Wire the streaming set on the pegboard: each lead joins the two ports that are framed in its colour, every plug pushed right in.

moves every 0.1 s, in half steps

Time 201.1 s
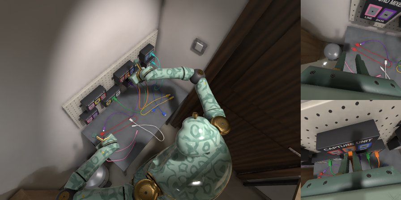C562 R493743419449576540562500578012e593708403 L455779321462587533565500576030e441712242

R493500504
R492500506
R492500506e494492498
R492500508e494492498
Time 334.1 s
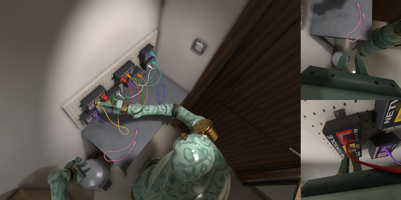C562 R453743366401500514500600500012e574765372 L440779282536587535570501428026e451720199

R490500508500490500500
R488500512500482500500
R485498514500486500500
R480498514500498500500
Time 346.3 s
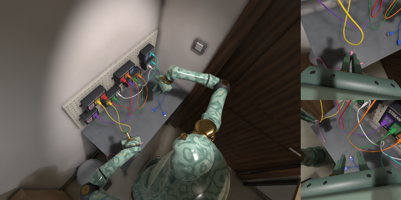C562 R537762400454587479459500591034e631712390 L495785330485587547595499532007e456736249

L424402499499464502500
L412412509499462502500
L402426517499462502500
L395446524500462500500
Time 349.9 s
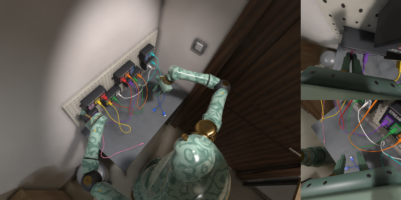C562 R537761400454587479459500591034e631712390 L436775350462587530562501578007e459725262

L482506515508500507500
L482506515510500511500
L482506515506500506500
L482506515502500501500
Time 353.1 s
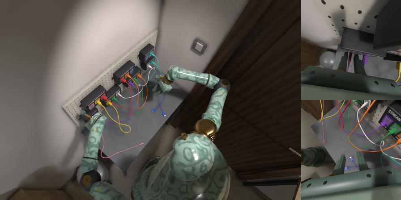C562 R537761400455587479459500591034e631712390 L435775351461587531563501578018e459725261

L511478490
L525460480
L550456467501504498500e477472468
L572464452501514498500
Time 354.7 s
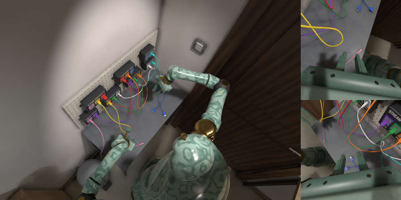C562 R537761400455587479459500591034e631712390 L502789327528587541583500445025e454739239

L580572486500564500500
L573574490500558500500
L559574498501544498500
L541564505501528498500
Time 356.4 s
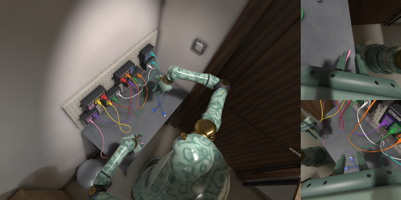C562 R537762400455587479459500591034e631712390 L518809327542587527554500416025e463752247

L506548510
L506546510
L503532506
L503528502
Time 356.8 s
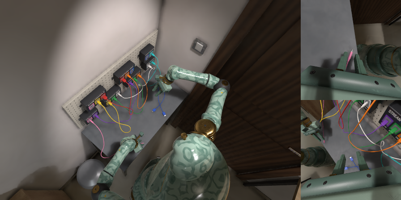C562 R537762400455587479459500591034e631712390 L519818329543587527553500416021e467756249

L502528501
L500524500
L500518500
L500512500
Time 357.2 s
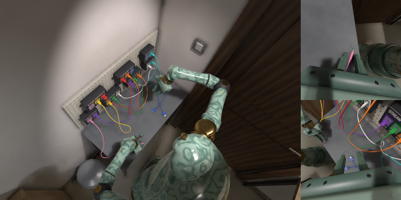C562 R537762400455587479459500591034e631712390 L519823329542587527554500416021e470759249

L500506500
hold
hold
L501504498500500500479
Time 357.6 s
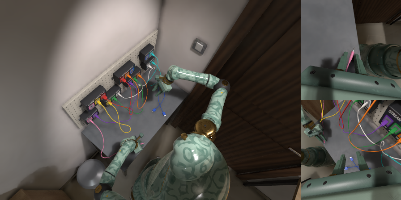C562 R537762400455587479459500591034e631712390 L519824329542586527554500416016e470759249

hold
hold
hold
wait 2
L498462499497496501500
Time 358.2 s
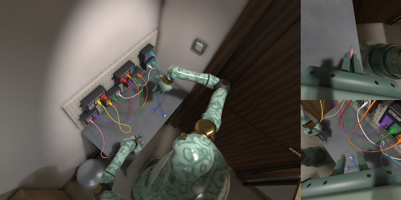C562 R537762400455587479459500591034e631713390 L519823329542587527554500416007e470759249

L493418500497490501500
L484392504500474500500
L476386509500460500500
L467386513500450500500
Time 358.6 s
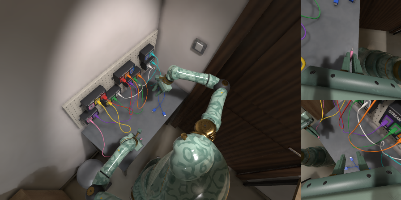C562 R537761400455587479459500591034e631713390 L515799331534587536572500431007e462749248

L459386515498442499500
L451390516500440500500
L446392517500436500500
L442400520500434500500
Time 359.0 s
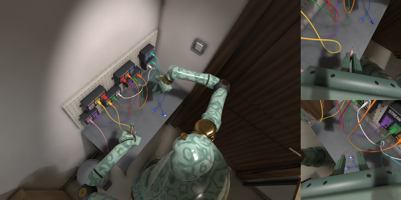C562 R537762400455587479459500591034e631712390 L504775334514586548596500471007e455734248

L437406521500434500500
L432408521500434500500
L428412520498434499500
L421414521497432501500
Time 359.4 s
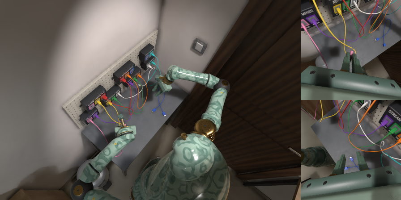C562 R537762400455587479459500591034e631712390 L488755339490587549598500521007e453716252

L417416523499434502500
L410420526502436501500
L406428531502440501500e518442524
L402442533499446502500
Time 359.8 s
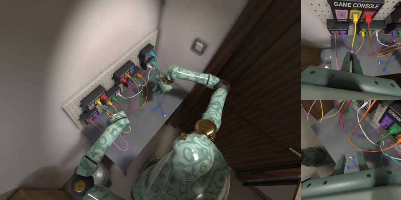C562 R537761400455587479459500591034e631712390 L468738345469587539578500563007e456700257

L405458535501456503500
L419478536501470503500
L437496533501482503500
L466504519502492501500
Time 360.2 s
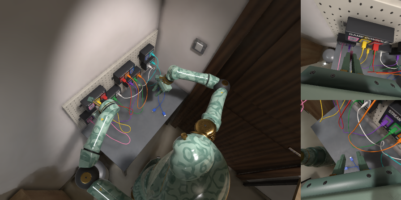C562 R537762400455587479459500591034e631712390 L452735352461587531562501578007e460696264

L490504506502498501500
hold
hold
hold
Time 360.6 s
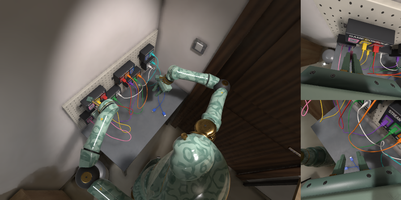C562 R537762400455587479459500591034e631712390 L452735352460586531562500578007e461697265

hold
hold
hold
L502500501
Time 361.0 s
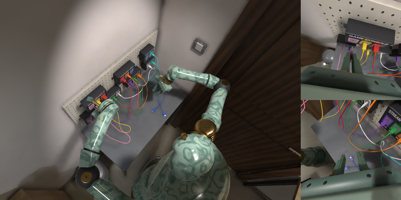C562 R537762400455587479459500591034e631712390 L452735352460586531562500578007e461697265

hold
hold
hold
hold
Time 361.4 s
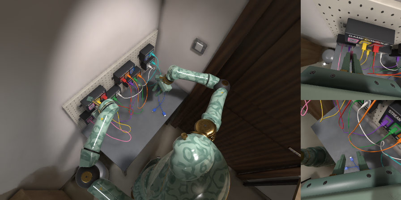C562 R537762400455587479459500591034e631712390 L452735353460586531562500578007e461697265

hold
L492520502
L484536507
L482534510
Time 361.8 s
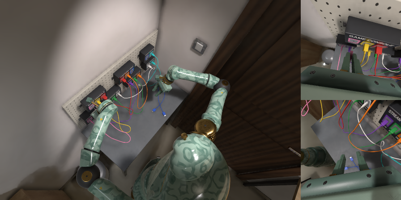C562 R537762400455587479459500591034e631712390 L450739353460586531562501578007e460700265

L484520511
L487508511
L488500509
L491498507
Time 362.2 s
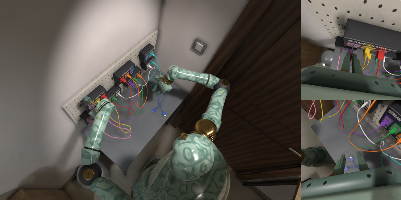C562 R537762400455587479459500591034e631712390 L446742356460586531562501578007e461702267

L494498506
L494498506
L493498505
L490498506
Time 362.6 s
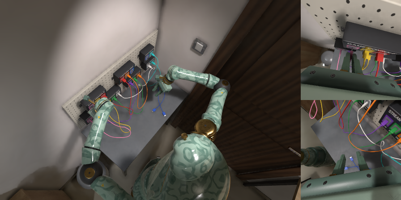C562 R537761400455587479459500591034e631712390 L445742357460586531562501578007e462702268

L490500506
L494500503
hold
hold
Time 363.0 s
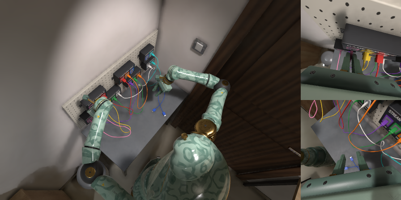C562 R537761400455587479459500591034e631712390 L444742358461586531562500578007e463703269

hold
hold
L494500503
L490502506
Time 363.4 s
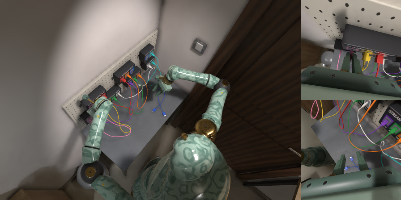C562 R537761400454587479459500591034e631712390 L444742358461587531563501578007e463703269

L489502507
L486502508
L485502510
L485504510
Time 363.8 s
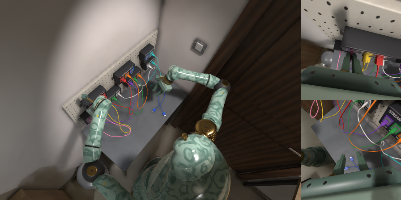C562 R537761400454587479459500591034e631712390 L443742359461587530562501578007e464703271

L485504510
L481504512502500504500
L481506512505500507500
L481506512508500510500
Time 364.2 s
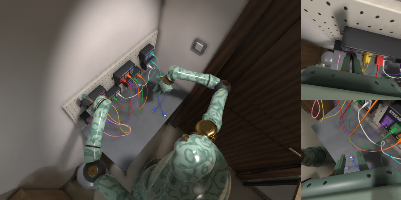C562 R537761400454586479459500591034e631712390 L443742359460586531563501578007e464703271

L481506512506500506500
L481506512502500501500
hold
hold
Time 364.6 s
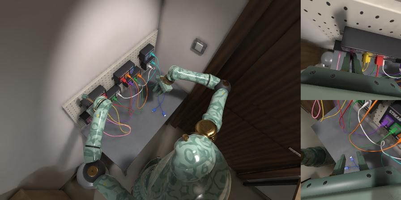C562 R537761400454587479459500591034e631712390 L443742359460586531563501578007e464703271

L486506508
L490506506508498507500
L490508506511500513500
L490508506515500518500
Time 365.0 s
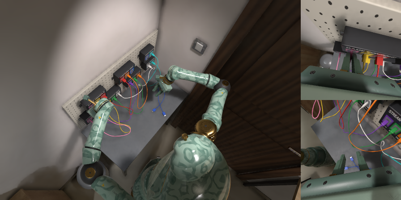C562 R537761400454587479459500591034e631712390 L443742359455582535563501578007e462704269

L489510507517500519500
L489514507515500518500
hold
L490514506502500504500
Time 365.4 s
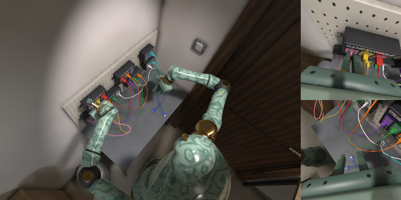C562 R537761400454587479459500591034e631712390 L443742359447574542562500578007e460705266

hold
hold
hold
hold
hold
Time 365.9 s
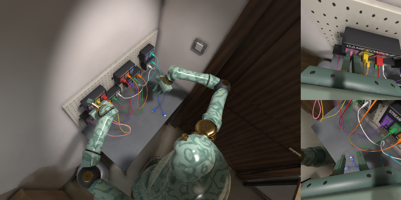C562 R537761400454587479459500591034e631712390 L443742359447574542562500578007e460705265

L487510506491500488500
L487508506481500477500
L486504508477500472500
L486500508479498476500
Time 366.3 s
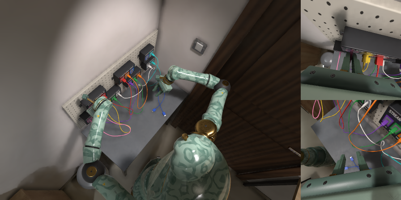C562 R537761400454587479459500591034e631712390 L443742359462588530563501578008e464703270

L485500510495498493500
L485502510507500509500
L483502509508500510500
L483502509506500506500
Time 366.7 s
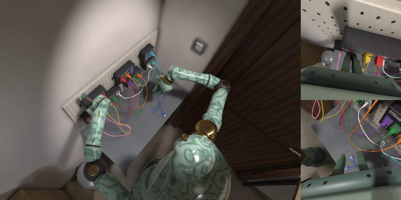C562 R537761400454587479459500591034e631712390 L443742359462588530562501578007e465703272

hold
hold
R503536502500494500503 L491500504
R512570500500488500500 L497500498504500505511
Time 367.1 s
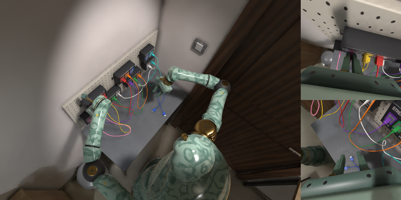C562 R538767400455587478456500590037e631713390 L443742359461587531563500578007e464703271

R517588498500480500500 L499500497502500504500
R522594494500476500500 L501496498
R523598493502474501500 L512476491
R522600494502472501500 L524458482
